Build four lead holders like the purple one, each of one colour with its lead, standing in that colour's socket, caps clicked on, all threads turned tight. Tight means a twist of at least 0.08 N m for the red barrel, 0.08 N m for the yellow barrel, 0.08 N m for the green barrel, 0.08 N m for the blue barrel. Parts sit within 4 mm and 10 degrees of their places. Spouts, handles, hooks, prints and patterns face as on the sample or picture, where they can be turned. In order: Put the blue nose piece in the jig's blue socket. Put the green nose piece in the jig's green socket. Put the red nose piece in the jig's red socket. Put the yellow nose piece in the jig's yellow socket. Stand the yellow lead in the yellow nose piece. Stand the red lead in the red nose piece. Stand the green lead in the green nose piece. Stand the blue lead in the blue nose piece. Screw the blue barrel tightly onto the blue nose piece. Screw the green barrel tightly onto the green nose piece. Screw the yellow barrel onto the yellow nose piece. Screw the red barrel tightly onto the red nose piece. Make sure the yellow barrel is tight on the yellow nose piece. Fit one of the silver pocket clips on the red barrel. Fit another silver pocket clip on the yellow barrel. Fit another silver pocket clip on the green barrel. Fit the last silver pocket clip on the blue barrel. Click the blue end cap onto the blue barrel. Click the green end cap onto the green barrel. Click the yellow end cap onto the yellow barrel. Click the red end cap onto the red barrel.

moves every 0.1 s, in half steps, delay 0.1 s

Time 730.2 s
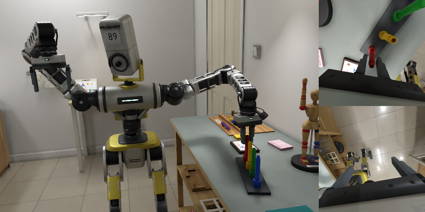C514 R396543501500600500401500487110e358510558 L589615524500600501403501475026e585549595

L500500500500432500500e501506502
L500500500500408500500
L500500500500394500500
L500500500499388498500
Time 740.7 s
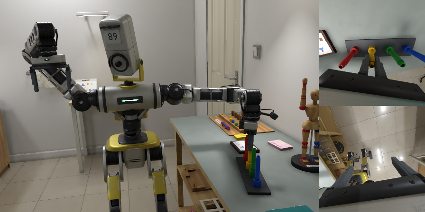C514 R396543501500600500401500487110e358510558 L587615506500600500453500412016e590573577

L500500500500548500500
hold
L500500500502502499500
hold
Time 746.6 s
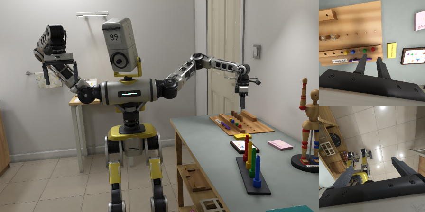C514 R391543541500600500401500487110e352510598 L614603625500600501479501402029e556537666

L505500576500480500500
L508500595500474500500
L509500606500472500500
L511500608500472500500e474528532
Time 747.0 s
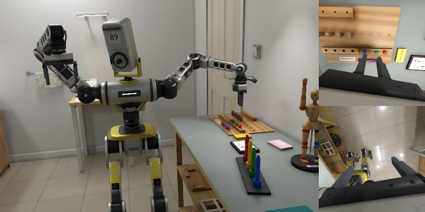C514 R391543541500600500401500487110e352510598 L616603643500600500496500400029e551537670

L510500600500474500500e484576544
L509500593500474500500e490598542
L509500596500472500500e497580525
L510500603503472500500e500544510
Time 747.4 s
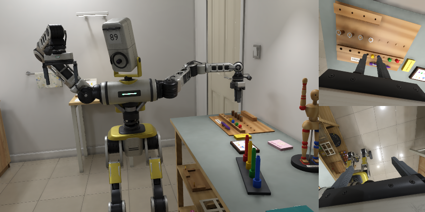C514 R391543541500600500401500487110e352510598 L618603665500600499516499401029e547550678

L509504606503470500500e506516501
L509508606500468500500e509508495
L509518593500472500500e514510491
L508532573502476499500e515518493
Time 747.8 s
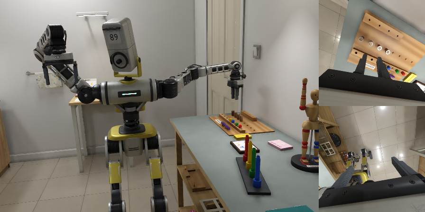C514 R391543541500600500401500487110e352510598 L619604688500600499538499407029e548557679

L508552553502484499500
L505570537
L503572523
L502556512
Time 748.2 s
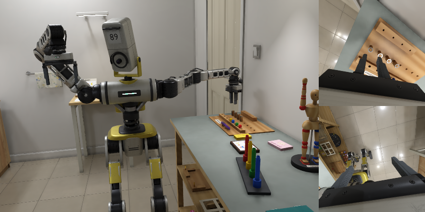C514 R391543541500600500401500487110e352510598 L620617698500600499547499412029e551563678

L501534502
L500514500
hold
hold
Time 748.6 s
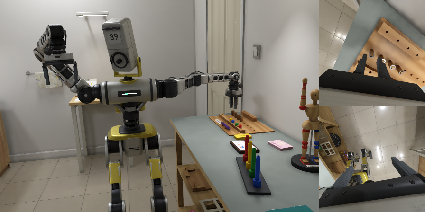C514 R391543541500600500401500487110e352510598 L621623699500600500546500411029e552567678

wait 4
L500498497
hold
hold
hold
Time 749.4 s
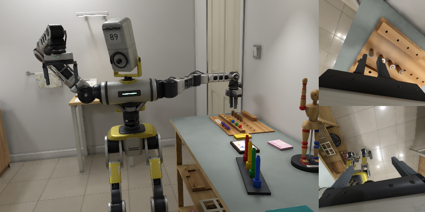C514 R391543541500600500401500487110e352510598 L621623699500600500546500411029e552567678

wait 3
L501516504
L502532506
L501534504
L500526500
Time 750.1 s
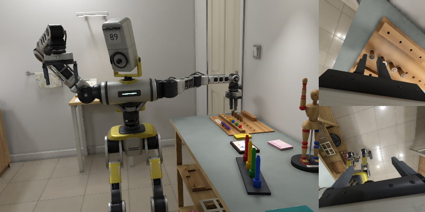C514 R391543541500600500401500487110e352510598 L621627699500600500546500411029e552568677

L500514500
hold
hold
L500500500501500502471
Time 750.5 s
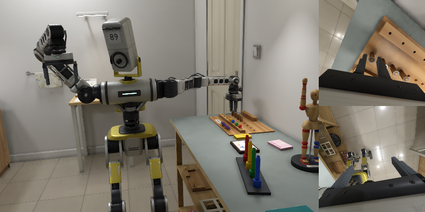C514 R391543541500600500401500487110e352510598 L621630699500600500546500411029e553570677

hold
hold
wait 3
L499478498
L497452497
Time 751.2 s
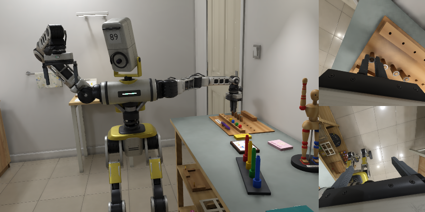C514 R391543541500600500401500487110e352510598 L621630700500600500546500411018e553570677

L496426485499502498500
L495414468500504500500
L490424441500506500500e476462512
L486446413500506500500e474502516
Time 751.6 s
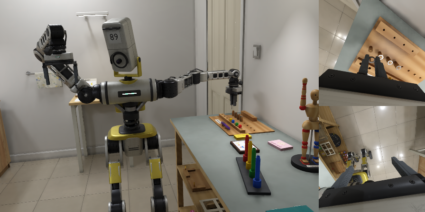C514 R391543541500600500401500487110e352510598 L620615696500600500545500411018e550562678

L483468397e483554514
L482482393498504501500e495564504
L481490392498504501500e502538499
L480492390500504500500e509518495
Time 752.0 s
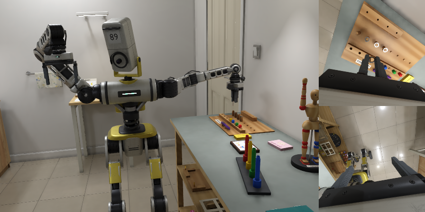C514 R391543541500600500401500487110e352510598 L617607675500600501542500409018e546568681

L481492389500504500500e511498494
L483494387498504501500e516484492
L481494389498504501500e526482484
Re502500499 L481494389498504501500e527476483
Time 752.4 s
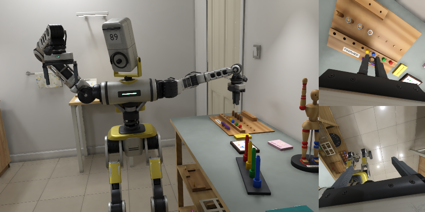C514 R391543541500600500401500487110e352510598 L612605652500600501539501408018e549568680

L481494389498506501500e531468477
L481492389e537480472
L481492389498504501500e548496461
L482492390497504500500e551504455
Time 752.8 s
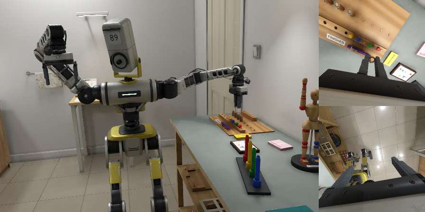C514 R391543541500600500401500487110e353511598 L608603628500600501536501407018e556563674

L481492392499504498500e553506448
L482492390500504500500e556502439
L481494389498504501500
L480492390498504501500
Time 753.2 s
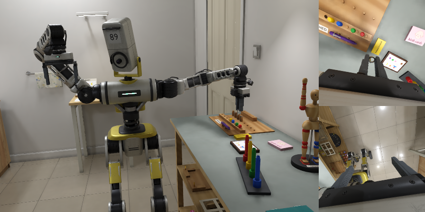C514 R391543541500600500401500487110e352510598 L604602604500600501533501406018e568564663

L481490392500504500500
L482492390500504500500
L482494390499506498500
L481492392
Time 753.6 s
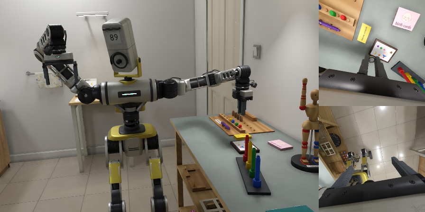C514 R391543541500600500401500487110e353511598 L600600579499600501530501405018e578563645

L481492392500504500500
L482492390500504500500
L481492389499504498500
L480492390499504498500e501508391
